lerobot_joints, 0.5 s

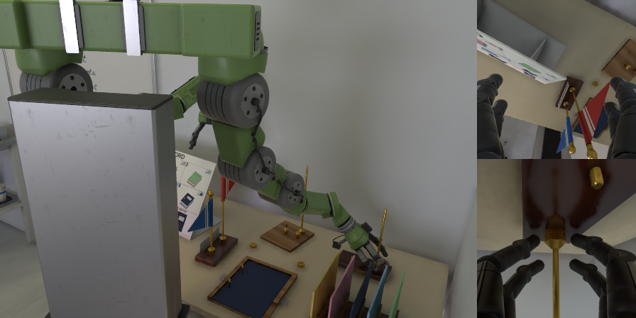R joints 34 17 24 26 -35 -64 17, 439 -630 52, -8 -72 -69, 99 -11 0, 37, tips 18 -27 147, 18 25 147, -18 25 147, -18 -25 147. L joints -21 45 35 27 129 136 -120, 636 -19 333, 0 0 -100, 0 -100 0, 126, tips 18 74 147, 18 -74 147, -18 -74 147, -18 74 147. Torso joints 839. Base. Camera -691 -344 815, 92 15 -36, 17 -98 2
{"right_j1.pos": 33.6, "right_j2.pos": 16.8, "right_j3.pos": 23.8, "right_j4.pos": 26.5, "right_j5.pos": -34.6, "right_j6.pos": -64.1, "right_j7.pos": 16.6, "right_grip.pos": 29, "right_thumb_x.pos": 18.3, "right_thumb_y.pos": -27.3, "right_thumb_z.pos": 146.8, "right_index_x.pos": 18.4, "right_index_y.pos": 25.3, "right_index_z.pos": 146.7, "right_middle_x.pos": -18.4, "right_middle_y.pos": 24.6, "right_middle_z.pos": 146.7, "right_ring_x.pos": -18.4, "right_ring_y.pos": -24.6, "right_ring_z.pos": 146.7, "left_j1.pos": -21.3, "left_j2.pos": 44.9, "left_j3.pos": 34.9, "left_j4.pos": 27.2, "left_j5.pos": 128.8, "left_j6.pos": 136.2, "left_j7.pos": -119.9, "left_grip.pos": 100, "left_thumb_x.pos": 18.4, "left_thumb_y.pos": 74.0, "left_thumb_z.pos": 146.6, "left_index_x.pos": 18.4, "left_index_y.pos": -74.1, "left_index_z.pos": 146.5, "left_middle_x.pos": -18.4, "left_middle_y.pos": -74.1, "left_middle_z.pos": 146.5, "left_ring_x.pos": -18.4, "left_ring_y.pos": 74.1, "left_ring_z.pos": 146.5, "t1.pos": 838.9, "forward.pos": 0.0, "left.pos": 0.0, "turn_left.pos": 0.0}

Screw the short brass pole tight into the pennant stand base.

{"right_j1.pos": 35.5, "right_j2.pos": 8.5, "right_j3.pos": 29.6, "right_j4.pos": 31.2, "right_j5.pos": -34.3, "right_j6.pos": -56.8, "right_j7.pos": 4.5, "right_grip.pos": 27, "right_thumb_x.pos": 18.3, "right_thumb_y.pos": -25.6, "right_thumb_z.pos": 146.4, "right_index_x.pos": 18.4, "right_index_y.pos": 25.5, "right_index_z.pos": 146.8, "right_middle_x.pos": -18.4, "right_middle_y.pos": 25.5, "right_middle_z.pos": 146.4, "right_ring_x.pos": -18.4, "right_ring_y.pos": -25.5, "right_ring_z.pos": 146.4, "left_j1.pos": -21.3, "left_j2.pos": 44.7, "left_j3.pos": 35.2, "left_j4.pos": 27.2, "left_j5.pos": 128.6, "left_j6.pos": 136.4, "left_j7.pos": -120.1, "left_grip.pos": 100, "left_thumb_x.pos": 18.4, "left_thumb_y.pos": 74.0, "left_thumb_z.pos": 146.6, "left_index_x.pos": 18.4, "left_index_y.pos": -74.1, "left_index_z.pos": 146.5, "left_middle_x.pos": -18.4, "left_middle_y.pos": -74.1, "left_middle_z.pos": 146.5, "left_ring_x.pos": -18.4, "left_ring_y.pos": 74.1, "left_ring_z.pos": 146.5, "t1.pos": 838.9, "forward.pos": 0.0, "left.pos": 0.2, "turn_left.pos": 0.0}
